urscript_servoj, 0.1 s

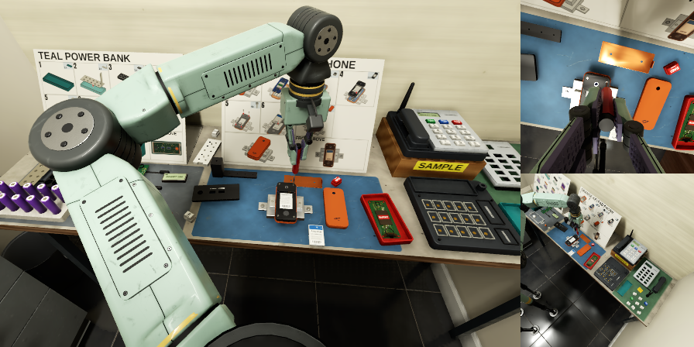R joints -49 105 74 105 70 100 109, 682 -52 944, 0 -1 -100, 20 -98 1, 13. Torso joints 588. Base. Head 4 45. Camera 237 5 1320, 70 5 -71, 6 -100 0
servoj([-0.8564, 1.8389, 1.2947, 1.8349, 1.2305, 1.7507, 1.8967])
rq_move(228)
set_torso([0.588])
set_base([0.000, 0.000, 0.0000])
set_head([0.0646, 0.7898])

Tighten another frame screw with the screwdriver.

servoj([-0.8452, 1.8123, 1.2763, 1.8337, 1.2517, 1.7819, 2.2980])
rq_move(255)
set_base([0.000, 0.000, -0.0001])
